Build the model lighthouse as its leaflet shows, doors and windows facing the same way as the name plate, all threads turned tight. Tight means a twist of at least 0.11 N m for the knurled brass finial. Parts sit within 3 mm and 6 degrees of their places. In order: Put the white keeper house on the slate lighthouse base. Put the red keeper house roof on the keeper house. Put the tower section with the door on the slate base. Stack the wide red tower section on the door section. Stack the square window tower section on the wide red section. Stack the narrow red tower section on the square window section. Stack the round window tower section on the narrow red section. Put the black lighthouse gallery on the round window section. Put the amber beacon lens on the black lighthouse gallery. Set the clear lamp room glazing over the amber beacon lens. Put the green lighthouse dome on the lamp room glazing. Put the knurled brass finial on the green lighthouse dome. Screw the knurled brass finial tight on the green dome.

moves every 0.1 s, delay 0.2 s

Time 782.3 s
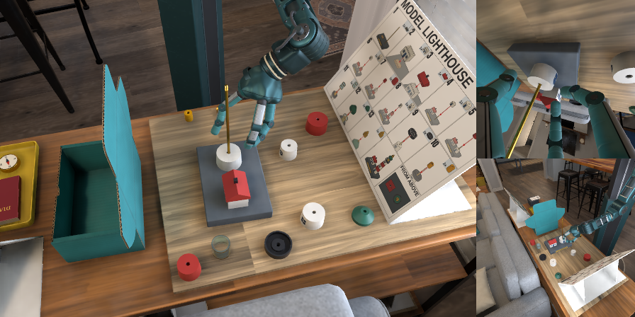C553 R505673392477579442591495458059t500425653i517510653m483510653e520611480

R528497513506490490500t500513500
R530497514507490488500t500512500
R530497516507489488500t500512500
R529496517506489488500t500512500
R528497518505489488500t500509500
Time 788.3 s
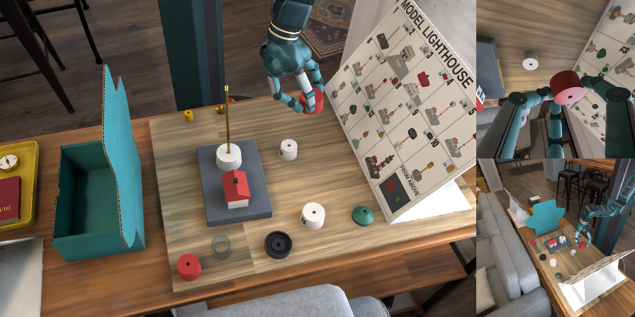C553 R534656404543586471589455499040t500484654i547527654m488507653e516613484

R475458482499496500500
R473460482499497500500
R470461483499497500500
R465464484499497500500
R462469485500498500500
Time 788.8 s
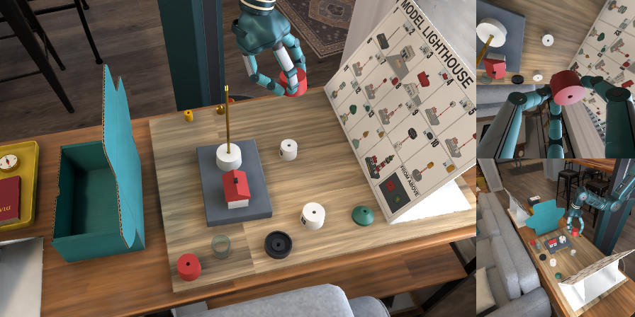C553 R521633393545585473589455505039t500484654i547527654m489507652e512605469

R460476486500498500500
R459482488500498501500
R462488491501499501500
R468494493501499500500
R479504496
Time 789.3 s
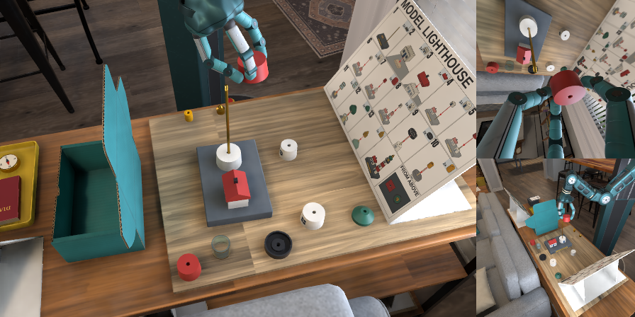C553 R501618385546585475589455510039t500484654i547527654m489507652e501595457

R490511498
R498509500
R500503500
hold
hold
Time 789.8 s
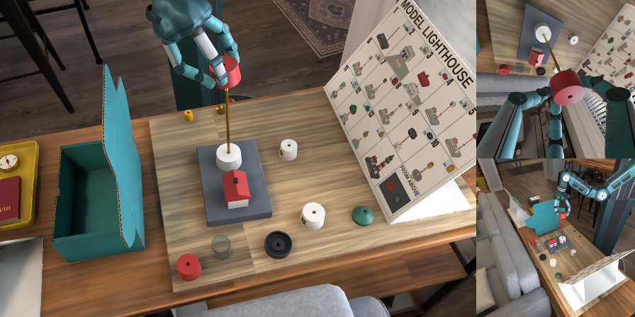C553 R491620383546586476589455510039t500484654i547527654m489507652e496593455

R500500500500500501500
R501502500501500503500
R501504500502500504500
R502504499503500505500
R502504499503500505500
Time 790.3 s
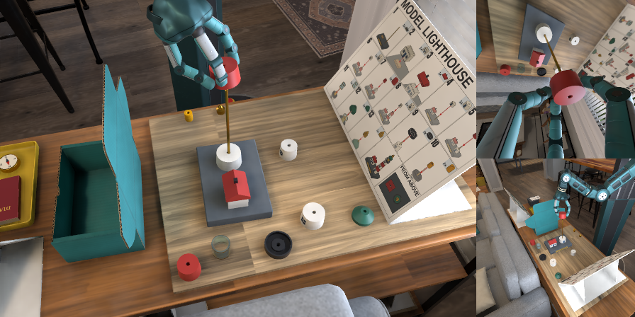C553 R491620383544587477590457510039t500484654i547527654m489507652e496593455

R501504500
R500505500
R499505500
R500505501
R500505501
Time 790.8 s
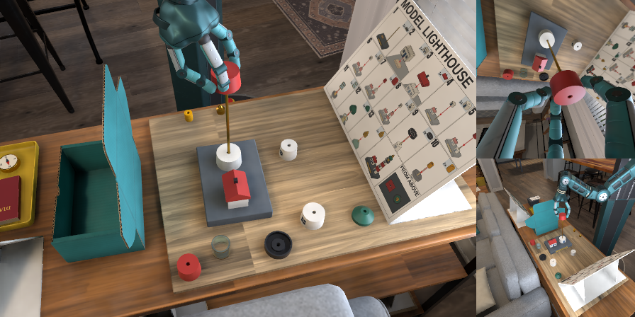C553 R491623383539590480592462508039t500484654i547527654m489507652e498592454

R500504500
R500502500
hold
hold
hold
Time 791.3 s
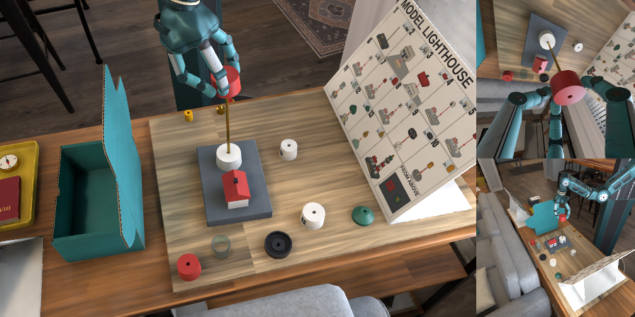C553 R491625383539590480592462508039t500484654i547527654m489507652e499593455

R500507500
R500516500
R500524500
R500529500
R500534500
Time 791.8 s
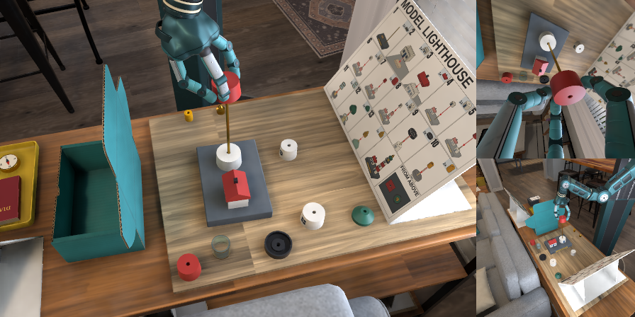C553 R491630383539590480592462508039t500484654i547527654m489507652e499594456

R499537500
R499538500
R500538500
R500538500
R500537500
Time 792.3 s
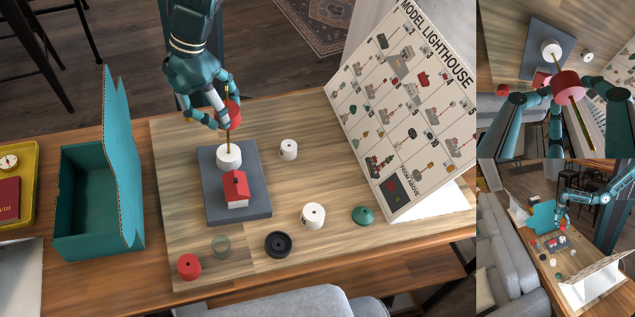C553 R491649383539590480592462509039t500485654i548528654m489507652e500597459

R499533500
R500529501
R500524501
R500519500
R500514500
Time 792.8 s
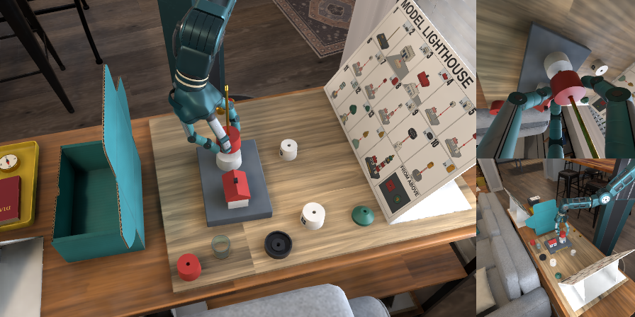C553 R491666383539590480592462508039t500484654i548528654m489507652e500598459

R500510500
hold
hold
R500500501
hold
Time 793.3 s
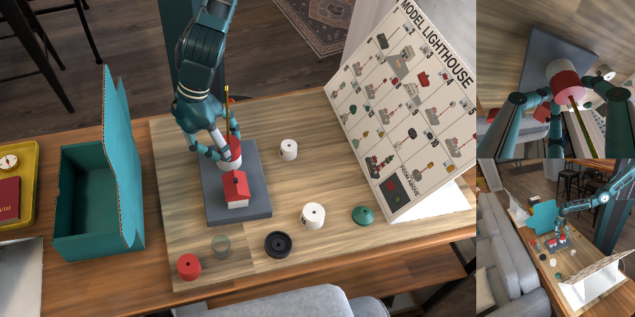C553 R491673383539590480592462508039t500484654i548528654m489507652e499596458

Rt500497500i506504500m497501500
hold
hold
R500500500t500497499i506504499m497501500
Ri506503499m497502500
hold
